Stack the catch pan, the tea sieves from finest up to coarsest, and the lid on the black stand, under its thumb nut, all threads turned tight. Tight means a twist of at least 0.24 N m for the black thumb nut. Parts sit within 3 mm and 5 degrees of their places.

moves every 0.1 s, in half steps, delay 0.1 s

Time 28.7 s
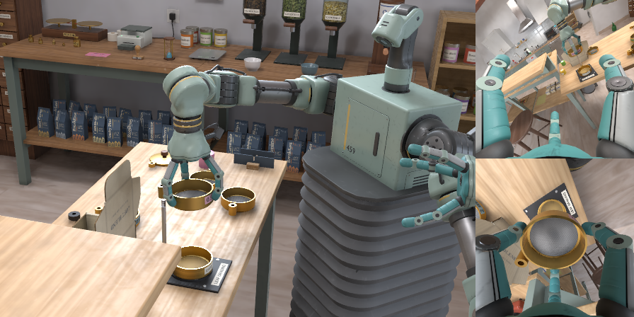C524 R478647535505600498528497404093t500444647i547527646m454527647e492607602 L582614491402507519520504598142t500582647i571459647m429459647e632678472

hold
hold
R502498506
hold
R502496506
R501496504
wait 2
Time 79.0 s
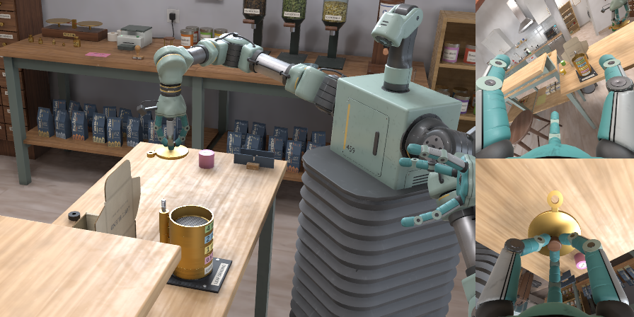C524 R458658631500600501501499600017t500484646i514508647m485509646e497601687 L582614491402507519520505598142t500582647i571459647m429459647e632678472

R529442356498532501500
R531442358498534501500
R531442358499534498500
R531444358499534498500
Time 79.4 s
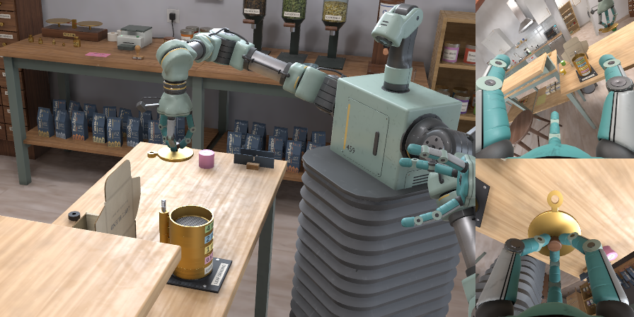C524 R463648605500600500521500598017t500484646i514508647m485509646e490594667 L582614491402507519520504598142t500582647i571459647m429459647e632678472

R531452355500532500500
R531464355500534500500
R532476354498534501500
R531486352498534501500
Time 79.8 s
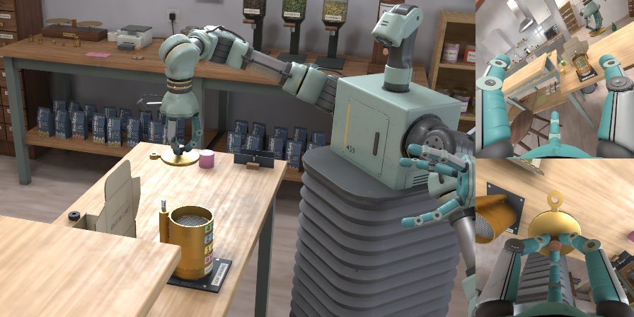C524 R469640579501600501540499591017t500484646i514508647m485509646e487590643 L582614491402507519520504598142t500582647i571459647m429459647e632678472

R533494351498534501500
R531500352500534500500
R529506362498532501500
R525512379498528501500
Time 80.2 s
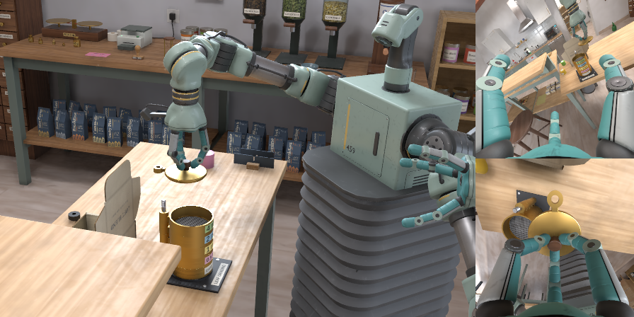C524 R474640552501600501559499581017t500484646i514508647m485509646e491590617 L582614491402507519520504598142t500582647i571459647m429459647e632678472

R521516408498522501500
R515520437498516501500
R508518469
R502514490
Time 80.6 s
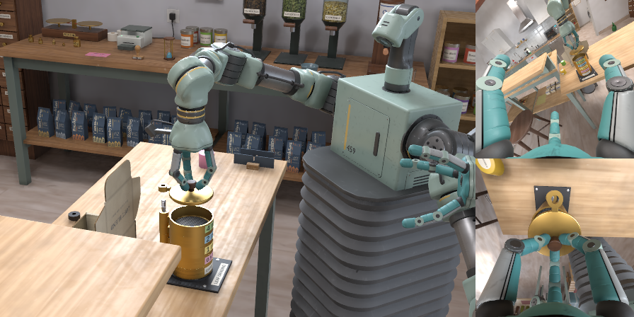C524 R478644535500600501569499573017t500484646i514508647m485509646e495593603 L582614491402507519520504598142t500582647i571459647m429459647e632678472

R501506502
hold
R503498503
hold
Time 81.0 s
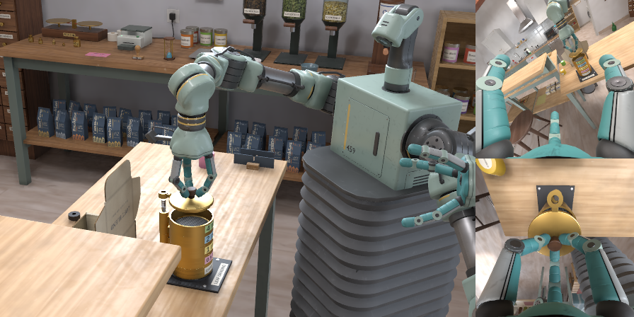C524 R478645534500600500569500572017t500484646i514508647m485509646e495594603 L582614491402507519520504598142t500582647i571459647m429459647e632678472

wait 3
R501496507
R502496509
hold
hold
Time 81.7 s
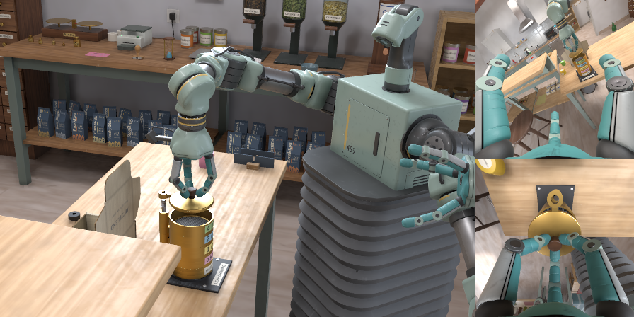C524 R478645535500600500569500572017t500484646i514508647m485509646e494594604 L582614491402507519520504598142t500582647i571459647m429459647e632678472

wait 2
R501500504
R502506506502500499500
R502510506
R501510504
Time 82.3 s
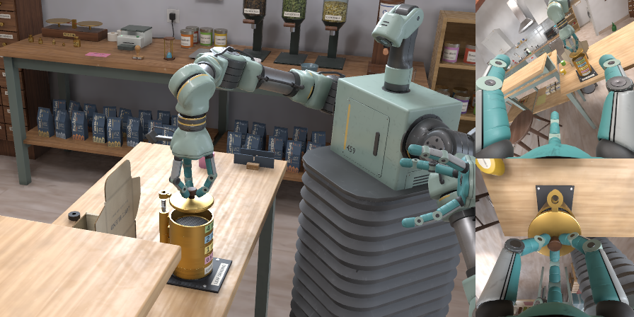C524 R478646535500600501569499572017t500484646i514508647m485509646e494595604 L582614491402507519520504598142t500582647i571459647m429459647e632678472

R503510503
R503510503
R503512503
R503510503
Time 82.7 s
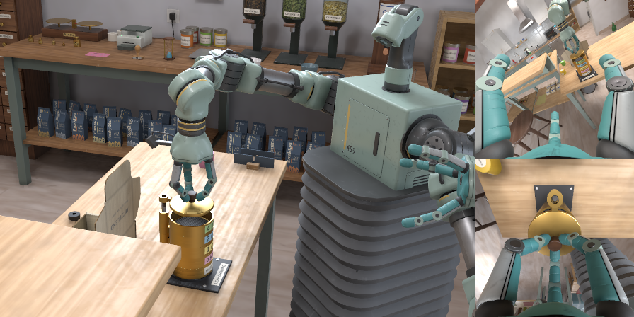C524 R478649535501600501569499572017t500484646i514508647m485509646e494596604 L582614491402507519520504598142t500582647i571459647m429459647e632678472

R503512503
R501510504
R501512504
R501510504
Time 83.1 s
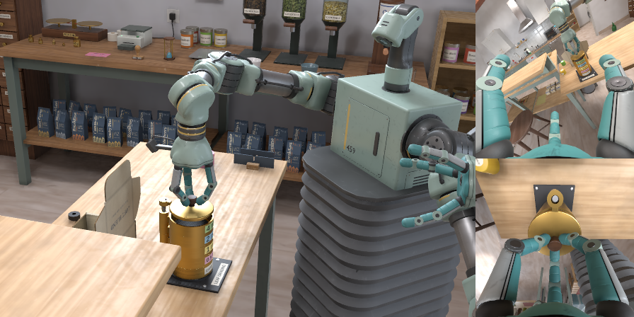C524 R478651535501600501569499572017t500484646i514508647m485509646e493598604 L582614491402507519520504598142t500582647i571459647m429459647e632678472

R501510504
R501510504
R501508504
R501506504500498500500
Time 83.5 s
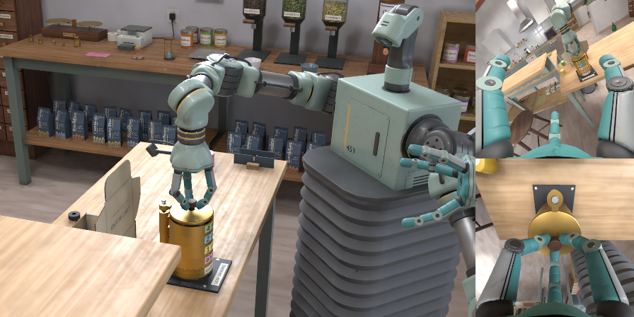C524 R478654535501600501569499572017t500484646i514508647m485509646e492599604 L582614491402507519520504598142t500582647i571459647m429459647e632678472

R501502504
hold
hold
hold
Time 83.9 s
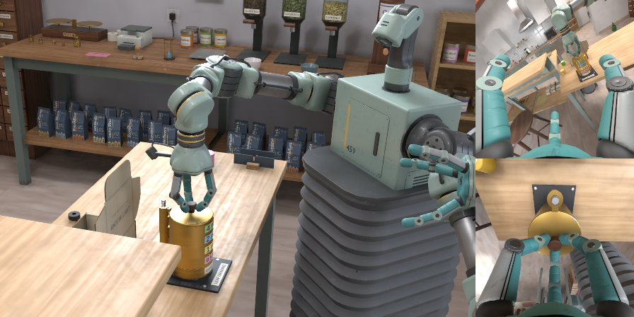C524 R478655536501600501568499573017t500484646i514508647m485509646e492600604 L582614491402507519520504598142t500582647i571459647m429459647e632678472

R501498504498498501500t500509496i488493494m512493494
Rt500501499i498499499m502499499
R502496506500498500500t500499500i501501500m499501500
R501494504t500498500i502501500m498501500
R501484504t500497500i503501500m497502500
